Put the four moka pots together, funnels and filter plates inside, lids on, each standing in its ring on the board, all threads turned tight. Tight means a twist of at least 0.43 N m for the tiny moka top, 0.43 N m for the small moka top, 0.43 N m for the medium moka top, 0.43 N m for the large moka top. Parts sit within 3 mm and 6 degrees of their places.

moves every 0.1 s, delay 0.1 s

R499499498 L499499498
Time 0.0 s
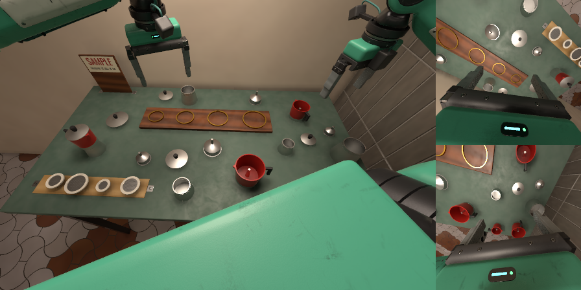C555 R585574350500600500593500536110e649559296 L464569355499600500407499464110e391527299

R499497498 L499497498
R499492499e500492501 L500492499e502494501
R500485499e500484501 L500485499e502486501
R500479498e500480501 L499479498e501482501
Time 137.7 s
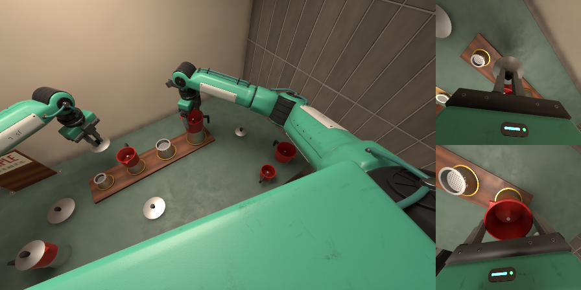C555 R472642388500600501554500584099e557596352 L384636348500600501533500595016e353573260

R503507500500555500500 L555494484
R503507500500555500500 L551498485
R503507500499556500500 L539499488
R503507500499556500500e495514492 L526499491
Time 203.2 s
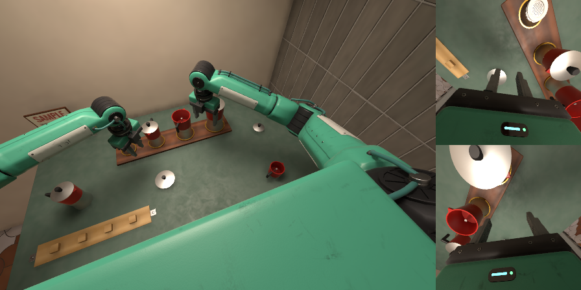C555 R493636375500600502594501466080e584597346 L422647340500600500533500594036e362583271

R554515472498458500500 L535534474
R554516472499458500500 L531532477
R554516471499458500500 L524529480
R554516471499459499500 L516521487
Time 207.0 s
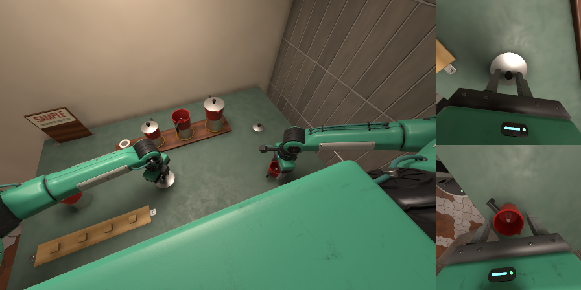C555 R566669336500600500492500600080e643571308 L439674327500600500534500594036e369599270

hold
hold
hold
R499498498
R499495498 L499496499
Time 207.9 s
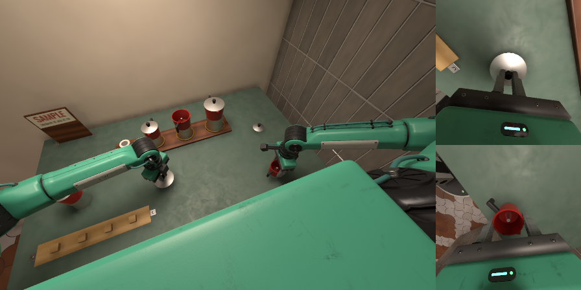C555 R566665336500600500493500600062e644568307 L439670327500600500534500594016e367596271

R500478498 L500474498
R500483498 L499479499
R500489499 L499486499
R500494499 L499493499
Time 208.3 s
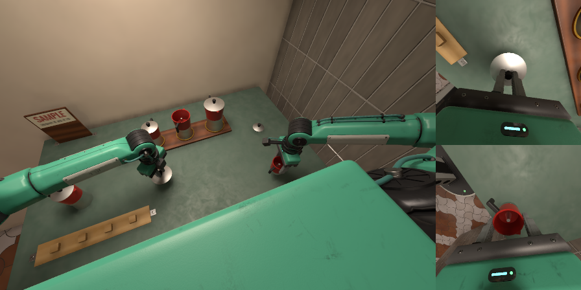C555 R566657336500600500493500600062e645565305 L439660327499600500534500594016e366592272

R499497499
hold
hold
B501501500
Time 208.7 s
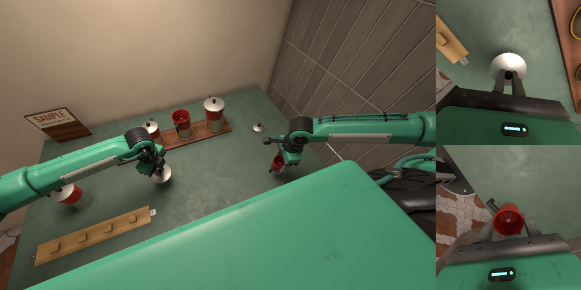C555 R566656336500600499493501600062e645565305 L439659327499600500533500594016e366592272

B507506501
B518516501
R497499500500499499500 L497501500500500499500 B528526501
B535532502
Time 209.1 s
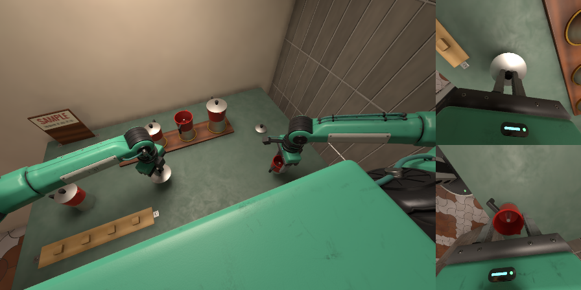C555 R564657337500600500493500600062e642565307 L438659328499600500534500594016e363592272

B537533502
B533530502
B524523501
B513512501
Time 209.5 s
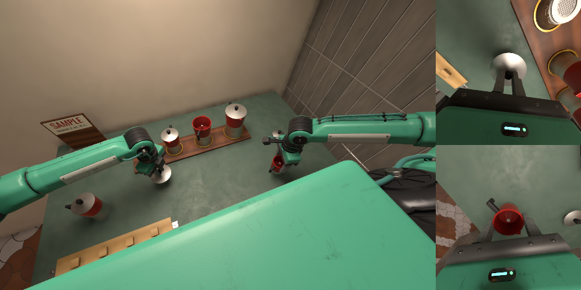C555 R567656335501600499493501600062e647565304 L440660326501600500533500594016e368592270

hold
hold
hold
L498500501
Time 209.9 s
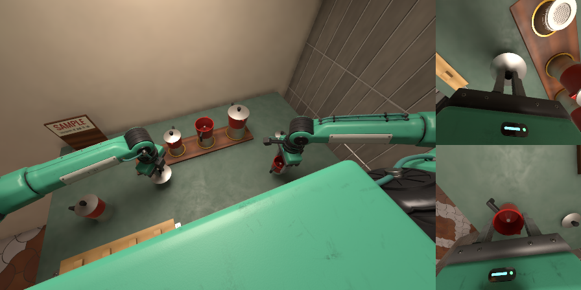C555 R566656336500600500493500600062e644565306 L439659327500600500534500594016e365592272

hold
hold
hold
hold
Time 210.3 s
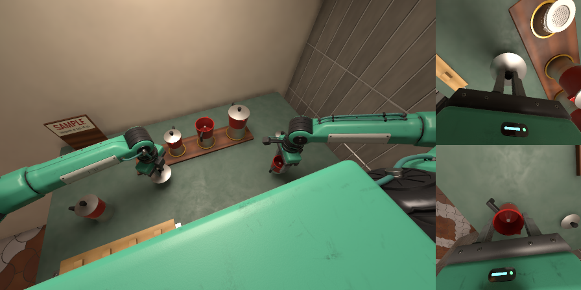C555 R566656336500600500493501600062e645565305 L439659327500600500533500594016e366592271

hold
R498498499500499500500 L498499499
R492496500500496500500 L492496498
R484492501500492500500 L484491496
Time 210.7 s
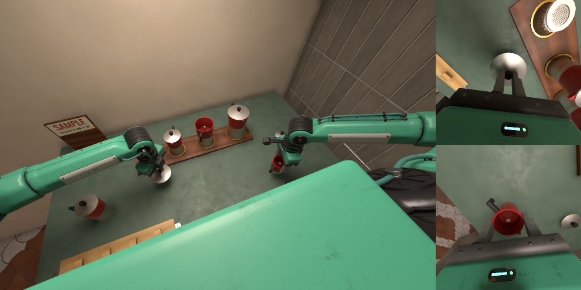C555 R564656336500600499490501599062e644566306 L438658327500600500534500594016e365591271

R471487501500484500500 L472484494
R459482502501477500500 L460478493
R450479504501473500500 L451474491
R446477505500471500500 L446471491
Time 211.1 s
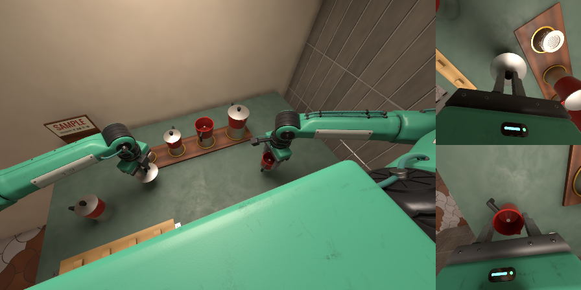C555 R548649338500600500459500591062e636577317 L422650324500600500534500594016e355584260

R444477505500470500500 L444472491e476475465
R444477505500469500500 L444474490e479476464
R445477504500469500500 L444480490e483482464
R445476504501470500500 L443488490e486485465
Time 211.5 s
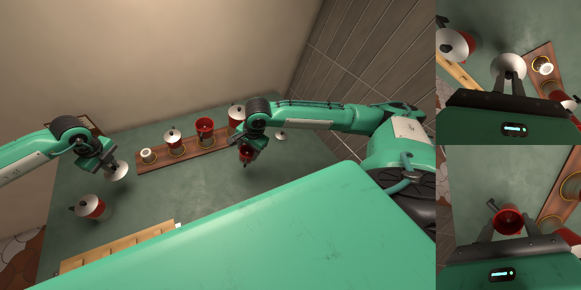C555 R523639341500600499422501562062e615588334 L397639321500600500534500594016e346574243

R444477504501470500500 L444500490
R444477505500469501500 L447511491
R445477505500469501500e442494528 L456523493
R445479505501470501500 L465532494
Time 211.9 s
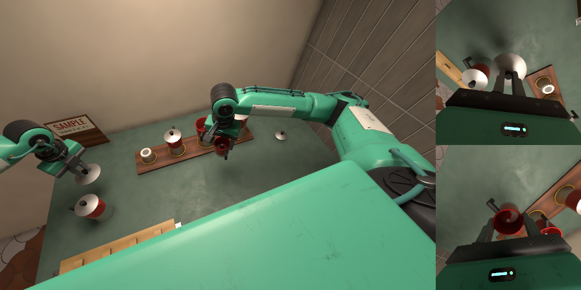C555 R498629343500600499402500519062e589588349 L375644317501600500533500594016e343572231

R445482505500469500500 L474534495
R444486505500468500500 L481531496
R443490505500468501500 L487522497
R442494505500468501500 L493513497
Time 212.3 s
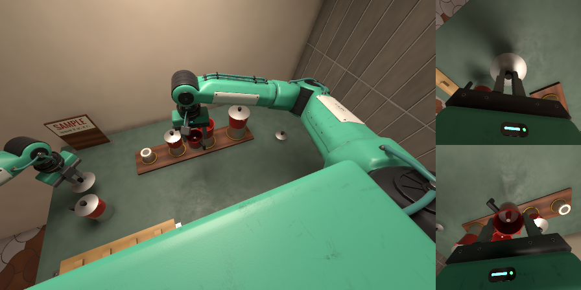C555 R473624346501600499405500470062e563584355 L365657315501600500534500594016e344576229

R442497505501467501500 L498505498
R443499505501468501500
R446506505500470501500
R450513505500472501500
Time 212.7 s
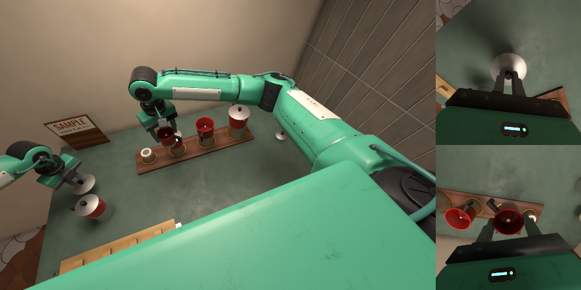C555 R447624349501600499430500429062e538580355 L364659315500600500533500594016e344576228

R457522505500475502500
R464528504501479502500
R472532503501483501500
R478531503500487501500
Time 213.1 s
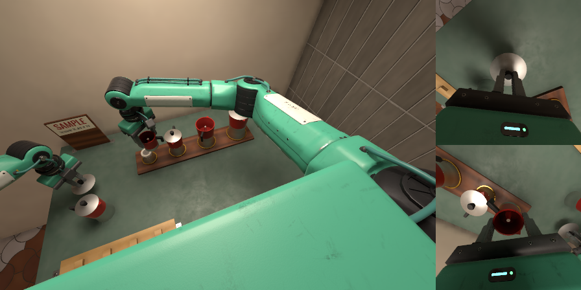C555 R430636351501600500458500409062e522582350 L364659315500600500533500594016e344576228

R486525502500491501500
R492518501500495501500
R498510500
R501503500
